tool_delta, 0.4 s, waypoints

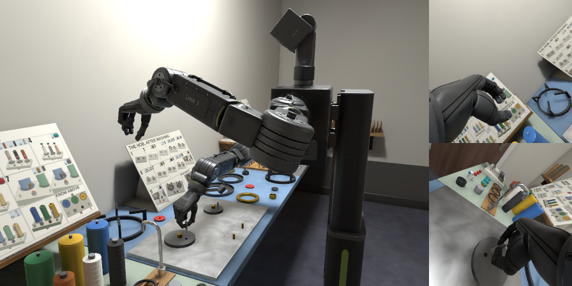R -95 489 965, -9 100 -1, -65 -6 -76, 0, tips 15 29 90, 16 45 92, 5 37 55, -9 35 49, -18 34 45. L -213 155 834, -28 94 20, 76 35 -55, 22, tips 13 -22 104, 20 -56 105, 5 -56 105, -8 -34 55, -18 -33 50. Base. Camera 555, 0 21 98, 100 0 0

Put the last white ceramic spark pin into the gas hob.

R499499504499500501500t500503499i501496498m500500500r500500500l500500500 L501500500500500500501t500501500m500500499r500500500l500500500 B500500500
